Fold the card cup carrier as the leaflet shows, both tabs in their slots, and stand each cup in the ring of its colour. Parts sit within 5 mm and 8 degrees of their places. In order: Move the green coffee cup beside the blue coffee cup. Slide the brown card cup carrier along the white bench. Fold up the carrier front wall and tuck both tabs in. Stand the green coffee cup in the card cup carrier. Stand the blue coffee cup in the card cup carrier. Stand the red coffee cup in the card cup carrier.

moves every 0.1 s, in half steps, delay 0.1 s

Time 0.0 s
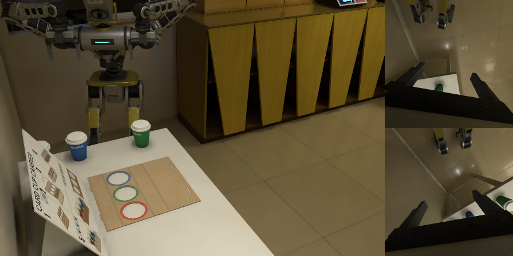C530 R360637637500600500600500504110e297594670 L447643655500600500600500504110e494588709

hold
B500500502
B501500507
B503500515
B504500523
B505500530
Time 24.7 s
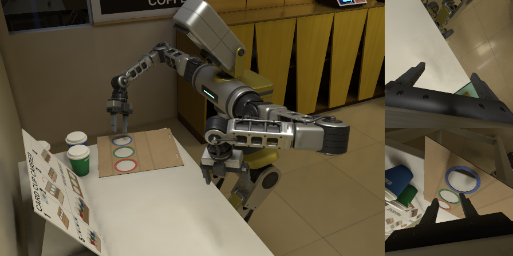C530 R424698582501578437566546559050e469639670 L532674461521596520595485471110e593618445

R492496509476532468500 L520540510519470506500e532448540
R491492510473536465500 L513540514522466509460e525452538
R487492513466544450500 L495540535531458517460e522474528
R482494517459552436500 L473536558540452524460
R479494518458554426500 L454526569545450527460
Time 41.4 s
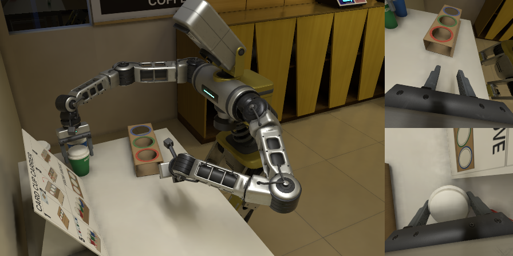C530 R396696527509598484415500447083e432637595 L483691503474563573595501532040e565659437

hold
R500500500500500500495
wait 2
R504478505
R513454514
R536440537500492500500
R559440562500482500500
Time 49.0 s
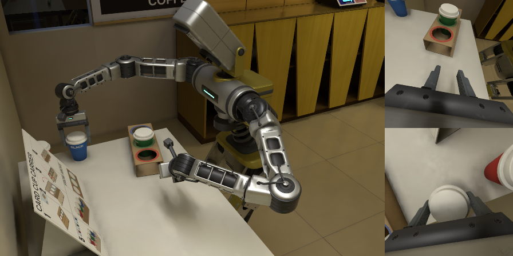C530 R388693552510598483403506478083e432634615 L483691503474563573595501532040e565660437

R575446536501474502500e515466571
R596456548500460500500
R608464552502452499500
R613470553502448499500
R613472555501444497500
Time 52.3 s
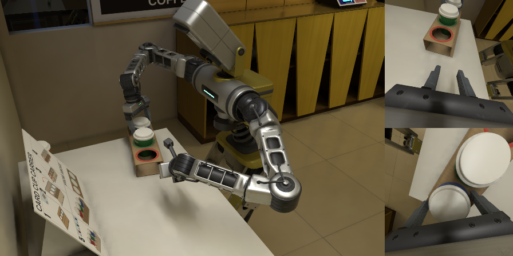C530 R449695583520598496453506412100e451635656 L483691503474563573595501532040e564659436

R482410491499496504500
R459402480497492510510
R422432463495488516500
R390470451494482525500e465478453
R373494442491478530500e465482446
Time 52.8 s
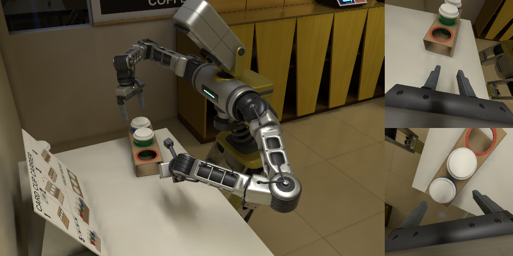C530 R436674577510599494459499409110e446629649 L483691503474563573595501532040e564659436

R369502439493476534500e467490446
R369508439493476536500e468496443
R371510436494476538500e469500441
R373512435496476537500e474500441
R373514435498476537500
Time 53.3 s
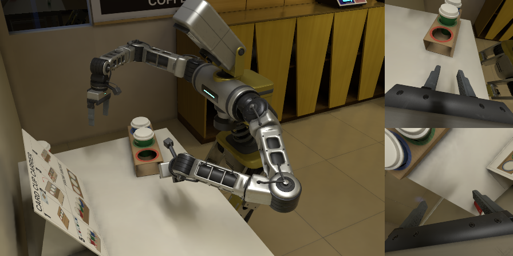C530 R402675561482597487482484403110e438627633 L483691503474563573595501532040e564659436

R374516433501480534500
R380518431501484529500
R389518434500488519500
R398518442499494511500
R416516452
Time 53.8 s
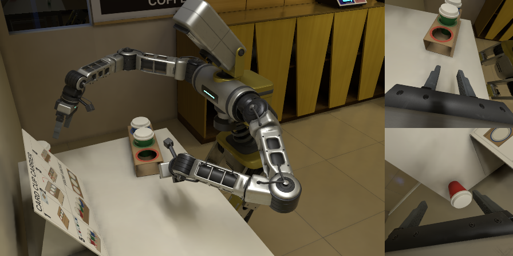C530 R370679543463591483501482402110e432631609 L483691503474563573595501532040e564659436

R439512464
R463508479
R482506489
hold
hold
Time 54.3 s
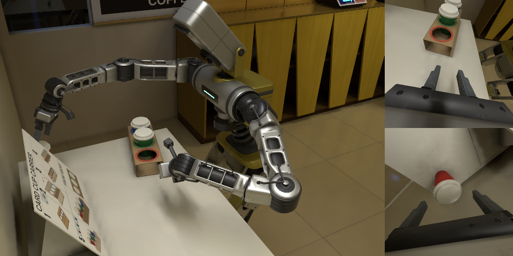C530 R359681536461591483502482402110e432633595 L483691503474563573595501532040e564659436

hold
R490522497
R483544493
R480558490
R480554492
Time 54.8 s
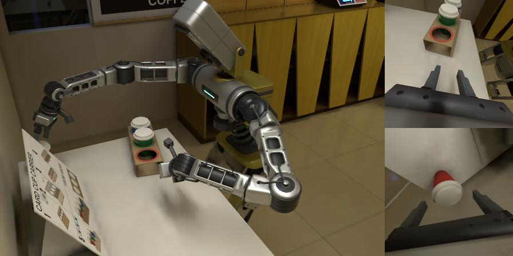C530 R356687535461591483502482402110e433638590 L483691503474563573595501532040e564659436

R485540494
R490524497
R495512497
hold
hold
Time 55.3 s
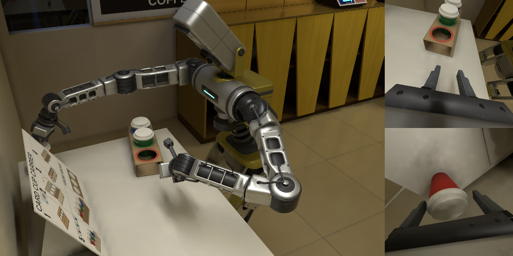C530 R354696534461591483502482402110e435642583 L483691503474563573595501532040e564659436

R500498500500500500469
hold
hold
hold
hold
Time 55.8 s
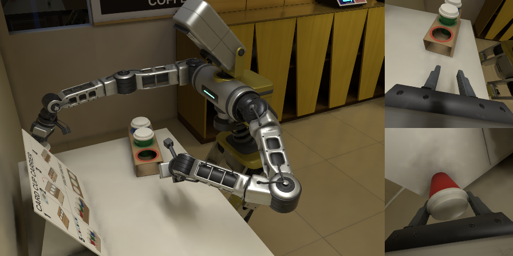C530 R354695534461591483502482402082e435641583 L483691503474563573595501532040e564659436

R500500500500500500496
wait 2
R508476499
R518456498500498500500
R540450499502492499500
R563460498503484497500
R577466497503478497500
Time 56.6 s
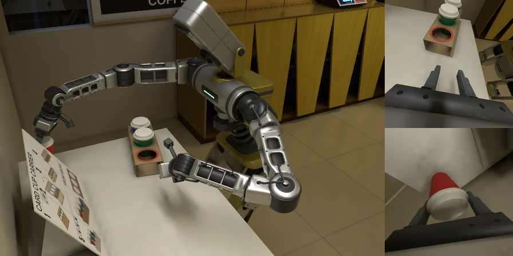C530 R362687533463591482508483402082e432635596 L483691503474563573595501532040e564659436

R601468493504466494500
R623470490506454492500
R633472489506442492500
R638474489504436492500e505482553
R639478493503434495500
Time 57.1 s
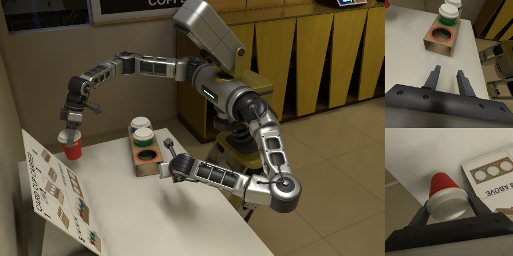C530 R394679531478594472549486414082e432630614 L483691503474563573595501532040e564659436

R638482496501434496500
R638486497497432497500
R640488501495434497500
R639494506493438498500
R636498509491444499500e506504525
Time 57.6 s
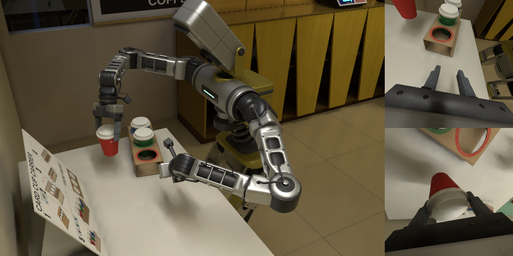C530 R432676532499593463589484457082e434631624 L483691503474563573595501532040e564659436

R630500509489452499500e505504521
R617500509491462499500e503504514
R587502508496478499500e501498502
R556500504e498500494
R530498500e498498494
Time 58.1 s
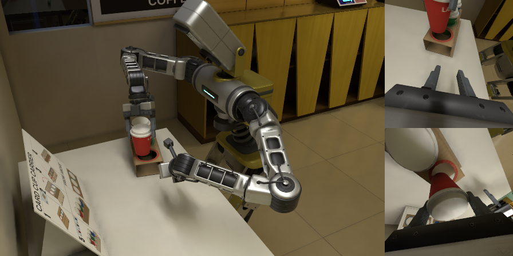C530 R458676534509590459597483484082e435631626 L483691503474563573595501532040e564659436

R513498500
hold
hold
R500500500
hold
R501502502
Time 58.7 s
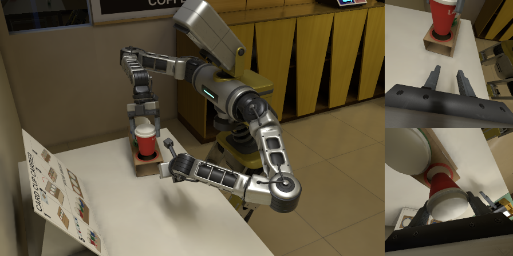C530 R460677534510590459597482484082e435631626 L483691503474563573595501532040e564659436

R499518503
R499538503
R499552503
R501554502
R500550500
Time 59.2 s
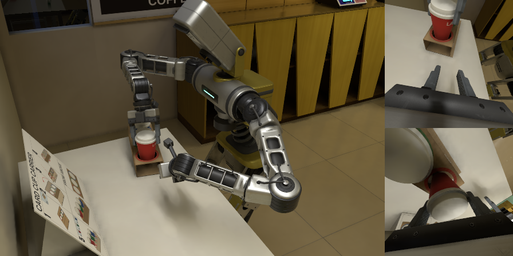C530 R460687534510590459597482484082e434636627 L483691503474563573595501532040e564659436

R500542500
R500530500
R500520500500500500522
R500510500
hold
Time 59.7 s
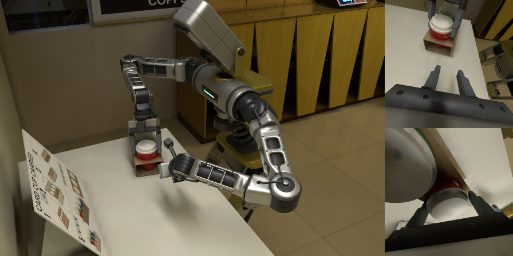C530 R460694534510590458597482484104e434640626 L483691503474563573595501532040e564659436

hold
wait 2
R499480504
R498454507
R496426512e506458517
R493408517
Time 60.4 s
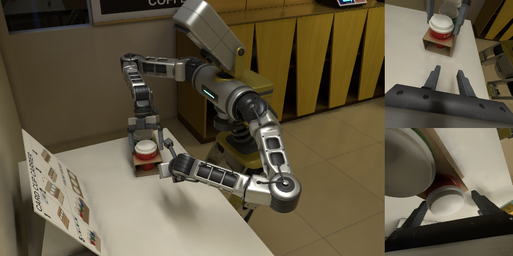C530 R460688535510590459597482484104e435635628 L483691503474563573595501532040e564659436

R487402525
R484410533
R484434529
R488458521
R493478511
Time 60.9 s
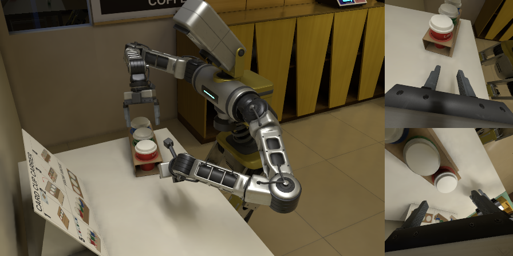C530 R456666542510590458597482484104e439628636 L483691503474563573595501532040e564659436

R496492506
R498498501
hold
hold
hold
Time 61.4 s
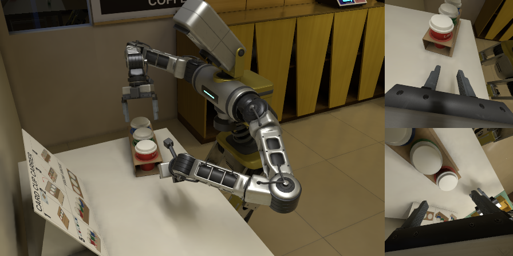C530 R455664544510590458597482484104e439628636 L483691503474563573595501532040e564659436

hold
hold
hold
hold
hold
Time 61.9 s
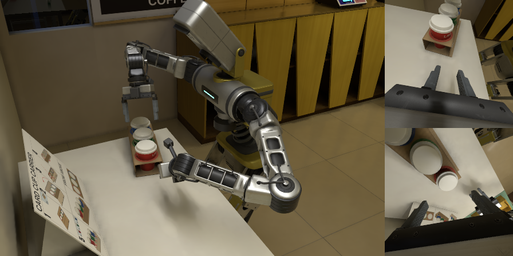C530 R455664544510590459597482484104e439628636 L483691503474563573595501532040e564659436

done
